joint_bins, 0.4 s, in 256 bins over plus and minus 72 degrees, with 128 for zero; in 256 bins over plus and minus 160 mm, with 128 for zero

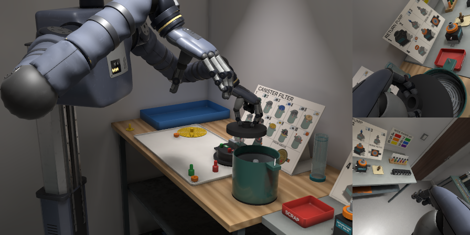R joints 75 68 -43 129 -105 99 -127, 448 -278 1361, 0 0 -100, 100 0 0, 96, tips 15 -12 123, 21 106 124, 4 106 125, -13 107 122, -28 104 102. L joints 19 53 -29 127 27 -86 55, 473 276 1111, -1 1 -100, -98 -18 0, 26, tips 15 -25 124, 24 -65 125, 6 -67 126, -11 -43 56, -22 -42 51. Torso joints 922. Base. Camera 667 -1116 1578, -30 91 -31, 95 31 -1

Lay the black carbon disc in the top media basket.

128 128 128 128 128 128 128 255 128 128 128 128 128 128 128 128 128 128 128 128 128 128 128 134 118 120 111 125 141 115 30 128 128 128 128 128 128 128 128 128 128 128 128 128 128 128 128 128 128 128
